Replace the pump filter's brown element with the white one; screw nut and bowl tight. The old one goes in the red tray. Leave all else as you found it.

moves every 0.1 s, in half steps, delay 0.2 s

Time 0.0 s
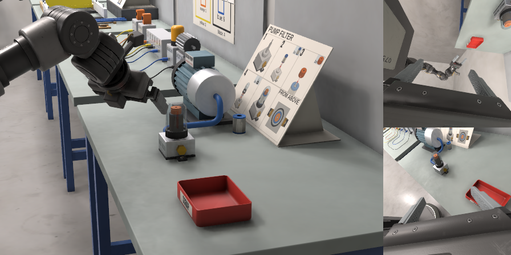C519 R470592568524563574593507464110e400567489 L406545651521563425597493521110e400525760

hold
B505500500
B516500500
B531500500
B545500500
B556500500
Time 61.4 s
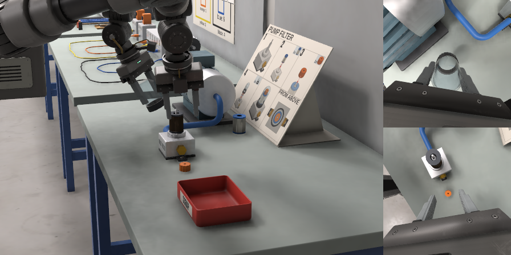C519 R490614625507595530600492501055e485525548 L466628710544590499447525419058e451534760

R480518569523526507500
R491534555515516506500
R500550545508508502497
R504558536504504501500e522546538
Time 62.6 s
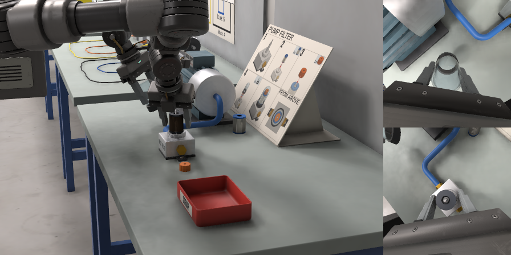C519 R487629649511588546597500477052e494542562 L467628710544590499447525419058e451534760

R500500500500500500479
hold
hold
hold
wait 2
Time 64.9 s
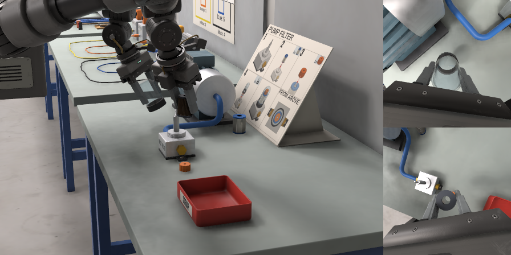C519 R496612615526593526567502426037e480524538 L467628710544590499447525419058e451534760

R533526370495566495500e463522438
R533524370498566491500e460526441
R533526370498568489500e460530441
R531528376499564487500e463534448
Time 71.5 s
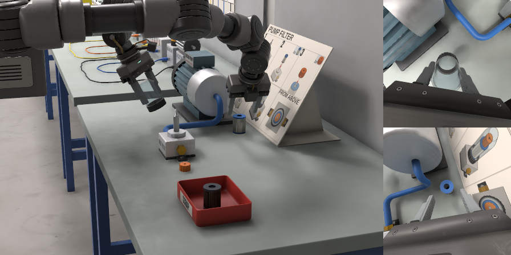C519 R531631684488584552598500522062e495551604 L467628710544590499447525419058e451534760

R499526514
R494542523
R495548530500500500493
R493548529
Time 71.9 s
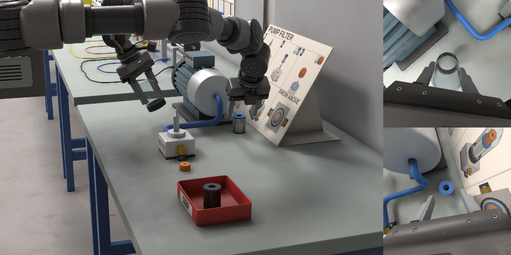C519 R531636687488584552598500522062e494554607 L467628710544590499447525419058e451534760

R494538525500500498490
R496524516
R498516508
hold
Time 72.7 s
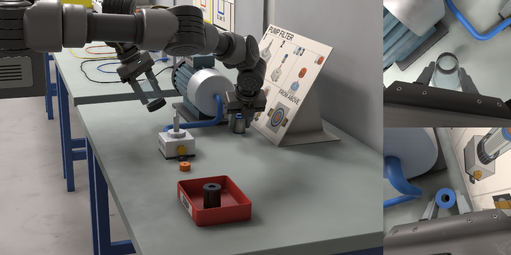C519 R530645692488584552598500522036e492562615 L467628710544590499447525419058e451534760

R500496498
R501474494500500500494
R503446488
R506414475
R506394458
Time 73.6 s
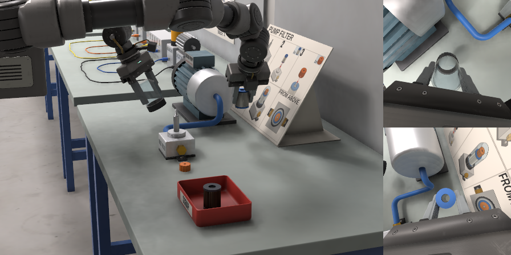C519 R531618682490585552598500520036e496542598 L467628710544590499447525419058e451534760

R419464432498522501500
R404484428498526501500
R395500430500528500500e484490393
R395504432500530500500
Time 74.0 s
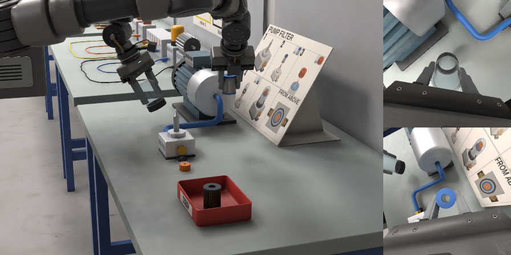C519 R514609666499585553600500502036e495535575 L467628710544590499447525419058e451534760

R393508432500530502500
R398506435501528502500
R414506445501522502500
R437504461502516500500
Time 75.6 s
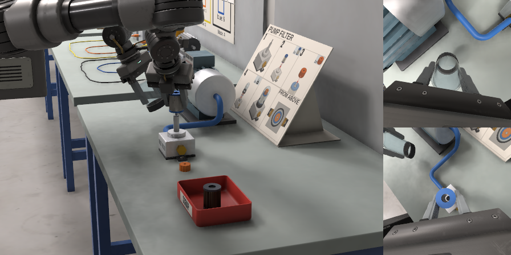C519 R487617648513584552597500476036e491538555 L467628710544590499447525419058e451534760

R500544498
R500544500
R500538500
R500526500
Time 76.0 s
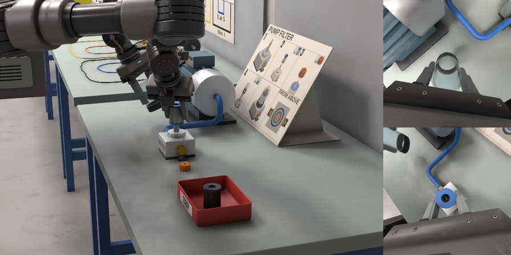C519 R487627648513584552597500476036e492545555 L467628710544590499447525419058e451534760

R500514500
R500506500
hold
hold
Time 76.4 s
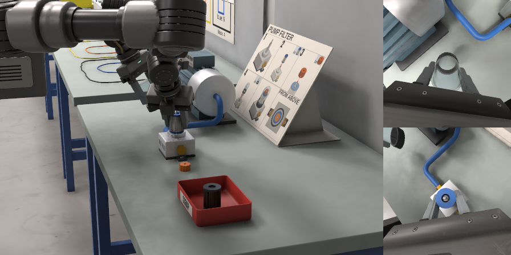C519 R487629648513584552597500476036e492548555 L466628710544590499447525419058e451534760

R500502500500500500516
hold
hold
hold
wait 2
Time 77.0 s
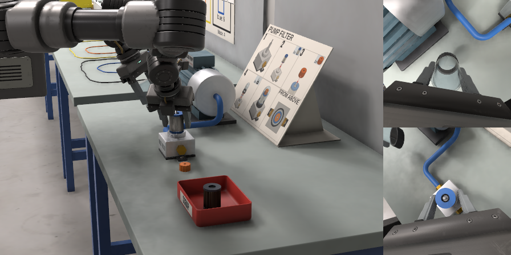C519 R487629648513584552597500476052e492549555 L467628710544590499447525419058e451534760

R497486495
R495464485
R494438472498498500500
R492416463
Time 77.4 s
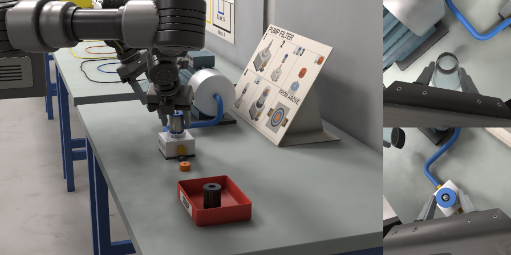C519 R487627647513584552597500476052e492546554 L467628710544590499447525419058e451534760

R493422459494492499500e472428469
R499448463487484495500
R507478463478472491500
R512498460468460486500
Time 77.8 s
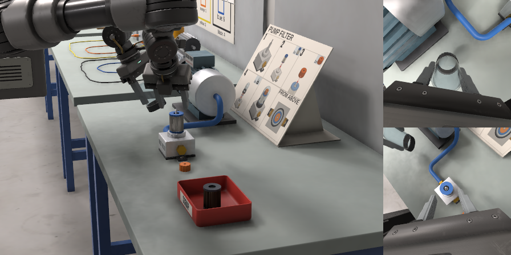C519 R485612639512586550598497482052e487533547 L466628710544590499447525419058e451534760

R515506452462448487500
R517508444458440488500
R518512443457432490500e504464544
R517518444459428492500e507470549
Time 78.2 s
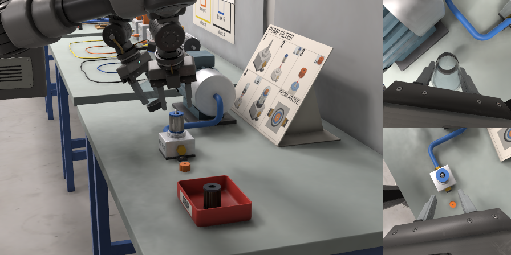C519 R488613630506595530598488518052e487526551 L467628710544590499447525419058e451534760

R516528450462422495500e511484548
R514542456467414499500e516502547
R510564467478406499500e519524541
R505586481488400499500
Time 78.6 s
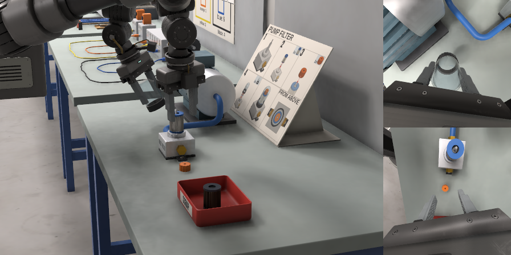C519 R492620619500600504567497575052e489523560 L467628710544590499447525419058e451534760

R502588492494408499500
R500572498499426498500
R500546500500452498500
R498520500500478500500
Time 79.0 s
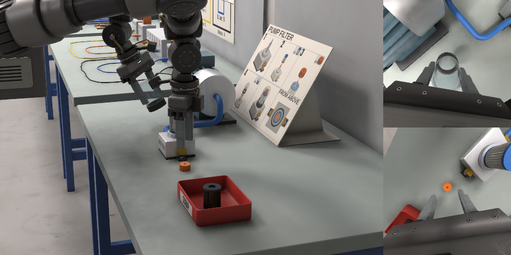C519 R493635617500600500518500598052e493533565 L467628710544590499447525419058e451534760

hold
hold
hold
R500514502500500500494
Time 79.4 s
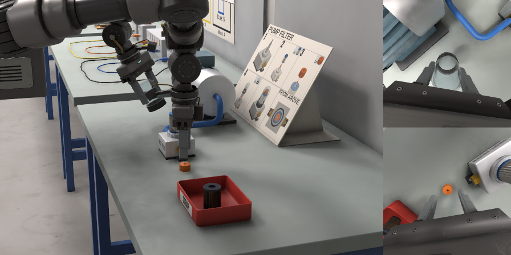C519 R492637617500600500508500600052e493535566 L467628710544590499447525419058e451534760

R500528502500500500490
R498542501
R498544500
R498536500
R500524500
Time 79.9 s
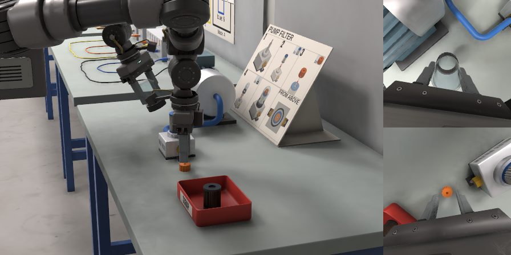C519 R492645618499600500508500600042e495540567 L467628710544590499447525419058e451534760

hold
hold
hold
R500500500500500500460
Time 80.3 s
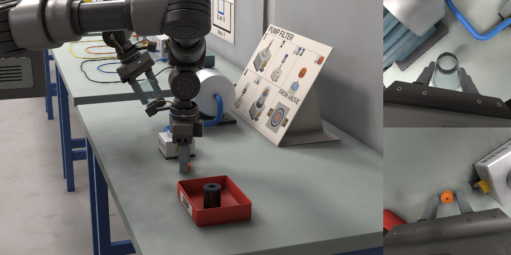C519 R492648618500600500508500600042e495543568 L467628710544590499447525419058e451534760

R500500500500500500460
R500500500500500500460
hold
R500500500500500500473
hold
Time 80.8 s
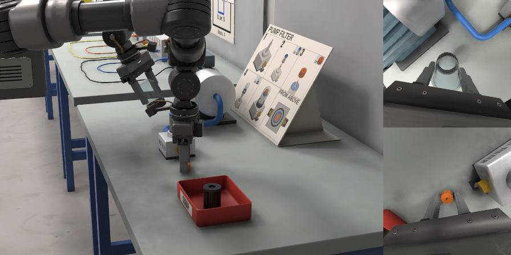C519 R492648618500600500508500600027e495543568 L467628710544590499447525419058e451534760

R502492499500500498500
R507480497
R516458504501500496500e494462499
R523434514501500496500e492444508
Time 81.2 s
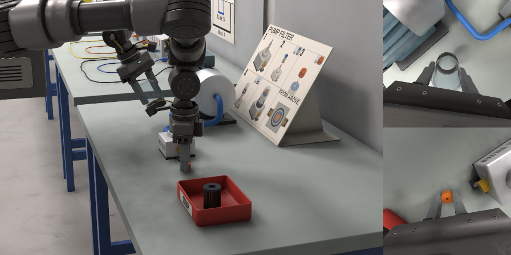C519 R493646617500600500508500600026e495542567 L467628710544590499447525419058e451534760

R526416529499500496500
R522410538
R516412547
R510416556
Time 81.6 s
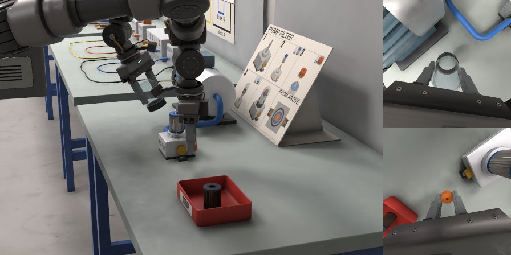C519 R498631622503600500508500600026e493530570 L467628710544590499447525419058e451534760

R498426561
R484438566
R469458569500500502500
R456482564501500504500
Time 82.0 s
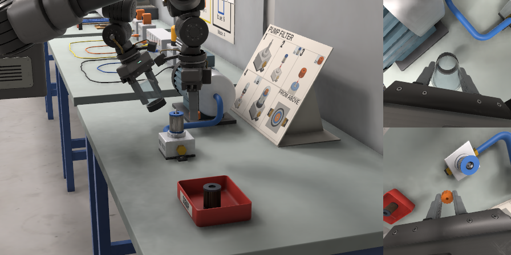C519 R497615634503600500508500600026e491519579 L467628710544590499447525419058e451534760

R452500555501500504500
R456512539501500504500
R470514524e499504529
R483508510
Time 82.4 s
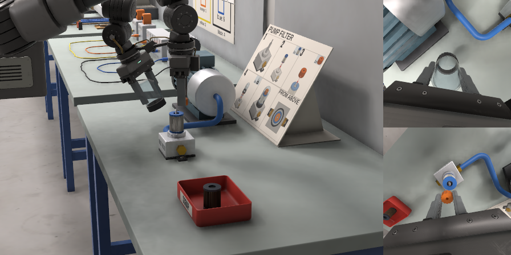C519 R488615646500600500509500600026e491519590 L467628710544590499447525419058e451534760

hold
hold
hold
R500504500
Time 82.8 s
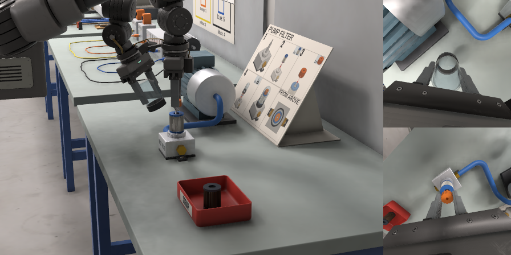C519 R486615647500600500508500600026e490519591 L467628710544590499447525419058e451534760

R500508500
R500512500
R500514500
R500514500
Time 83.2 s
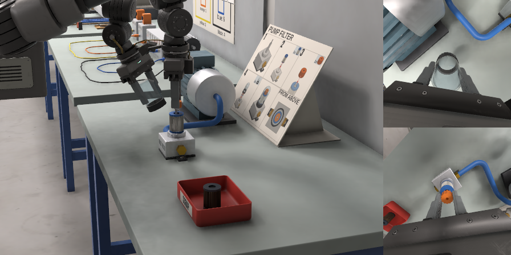C519 R486617647500600500509500600026e491520592 L467628710544590499447525419058e451534760

R500512500
R500512500
R500508500
hold
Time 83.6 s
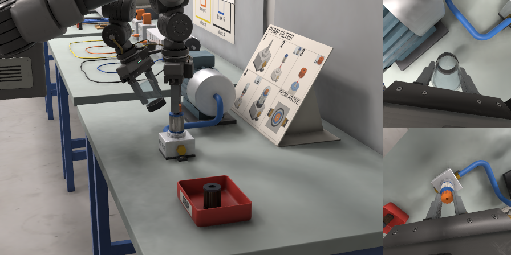C519 R486619647500600500508500600026e491521592 L466628710544590499447525419058e451534760

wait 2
R502506500500544500500
R502506500500588500500
R502506500500610500500
R502506499500612500500
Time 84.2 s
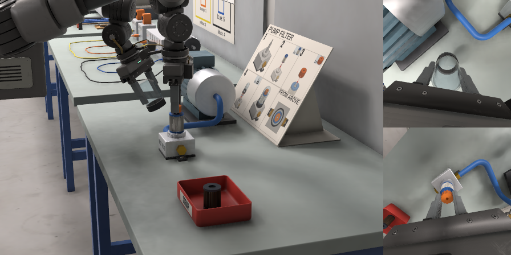C519 R486619647500600500528500596026e492523592 L466628710544590499447525419058e451534760

R500506498500612500500e505514497
R500506498500614500500
R500506498500614500500
R500506498500614500500
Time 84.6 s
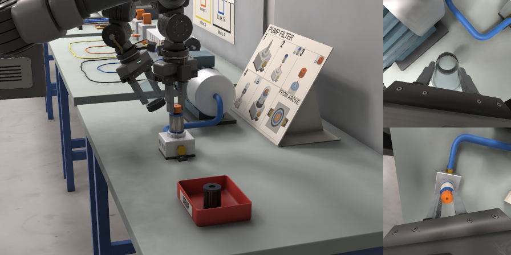C519 R486619647500600500587500549026e493525591 L466628710544590499447525419058e451534760

R500506498500614500500e500500502
R500506498500616500500e497490505
R500506498500614500500
R500506498500612502500
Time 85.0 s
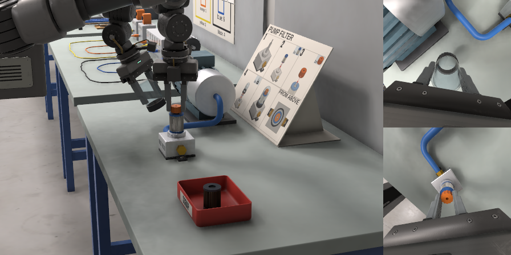C519 R486619647500600500596500472026e493526591 L466628710544590499447525419058e451534760

R500506500500612502500e502510499
R500506500500614500500e497492503
R500506500500614500500
R500506500500612502500e502504500
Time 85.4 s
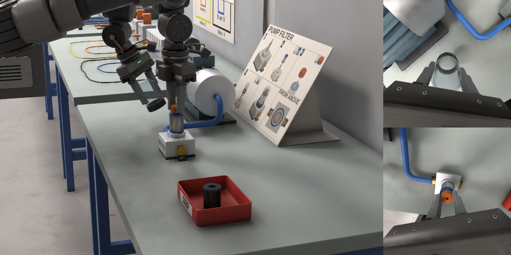C519 R486619647500600500538500408026e493526591 L466628710544590499447525419058e451534760

R500506500500614502500
R500506500500612500500
R500506500500614500500e500500502
R500506500500614500500e497490503
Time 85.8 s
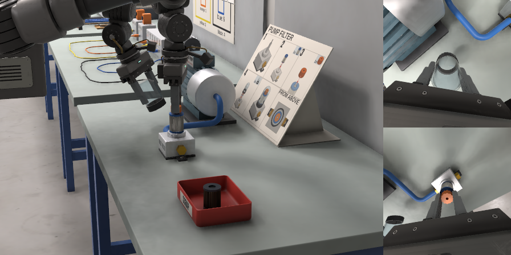C519 R486619647500600500470500404026e493527590 L466628710544590499447525419058e451534760

R500506500500614500500
R500506500500614500500
R500506500500612500500e502508499
R500506500500614500500e497490503
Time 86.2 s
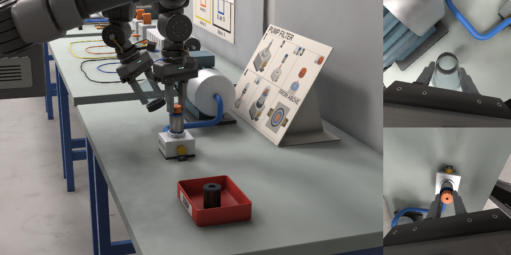C519 R486619647500600500411500454026e493527591 L466628710544590499447525419058e451534760

R500506500500614500500
R500506500500614500500e502506499
R500506500500612500500
R500506500500606500500
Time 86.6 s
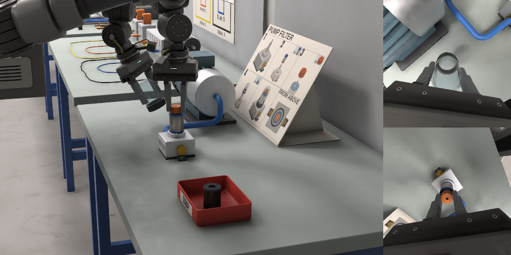C519 R486619647500600500405500531026e493527591 L466628710544590499447525419058e451534760

R502506500500570500500
hold
hold
hold
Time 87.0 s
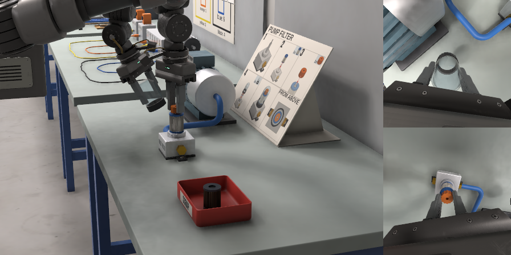C519 R486619647500600500439500579026e494529590 L466628710544590499447525419058e451534760

R502506500500500500510
R502506500500500500509
hold
hold
R500500500500494500500
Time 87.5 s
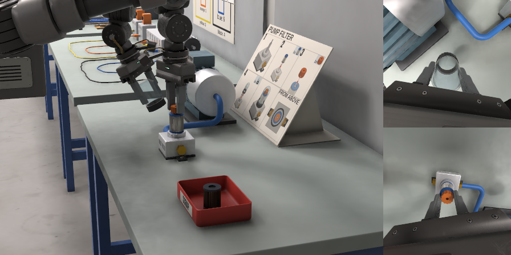C519 R486620647500600500439500580035e494529590 L466628710544590499447525419058e451534760

R498498500502454500500e496488499
R498498500502412500500
R500498500500388500500
R500498500500382500500
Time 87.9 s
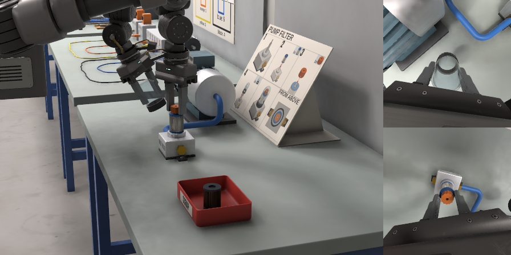C519 R486620647500600500419499558035e493527590 L466628710544590499447525419058e451534760

R500500500500382500500e495482505
R498500500500382500500
R498498500500382498500
R500498500500382498500
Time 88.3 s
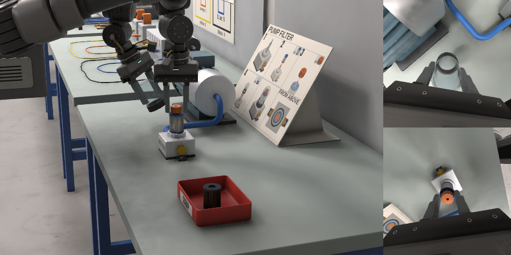C519 R486620647499600500402499479035e492524592 L467628710544590499447525419058e451534760

R500500500500382500500e495482505
R500500500500382500500
R500498500500382500500
R500500500500382500500e493484504
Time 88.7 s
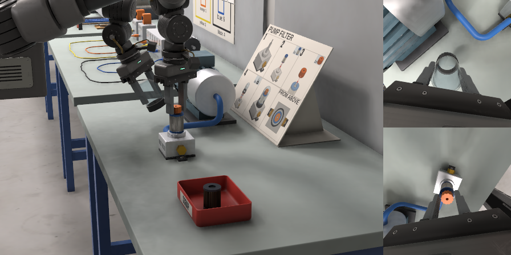C519 R486620647500600500450500414035e491521593 L467628710544590499447525419058e451534760

R500500500500382500500
R500498500500382500500
R498498500500382500500e495484505
R500500500502384500500
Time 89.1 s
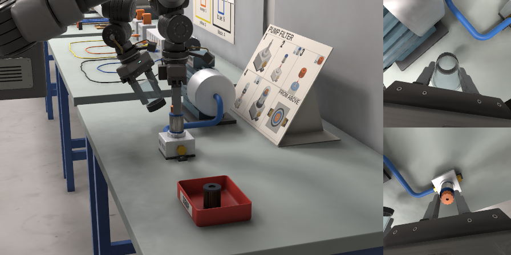C519 R486620647500600500531500405035e490519594 L467628710544590499447525419058e451534760

R500500498502384500500e492484506
R500500500500382500500
R500498500500380500500
R500498500500382500500
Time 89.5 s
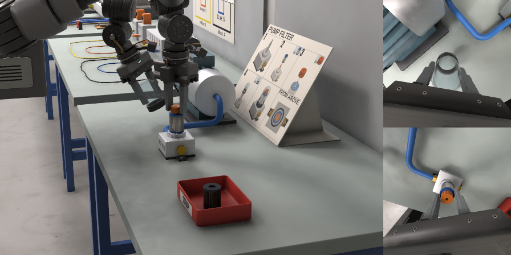C519 R486620647500600500595500469035e489515595 L467628710544590499447525419058e451534760

R500498498500382500500e490482508
R498500500502382500500
R500500500502384500500
R500500500500390500500e491484510
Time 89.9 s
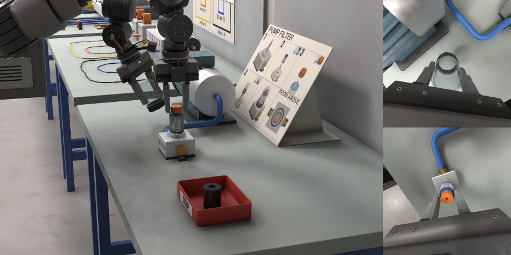C519 R486619647500600500592500540035e487512597 L467628710544590499447525419058e451534760

R500500500500430500500
R500498500500470500500
hold
R500500498500500500465
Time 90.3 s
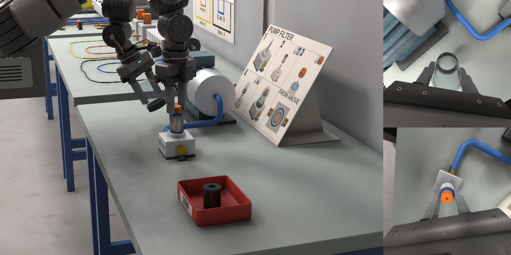C519 R486619647500600500559500581035e486510598 L467628710544590499447525419058e451534760

hold
hold
hold
R500500500500508500500
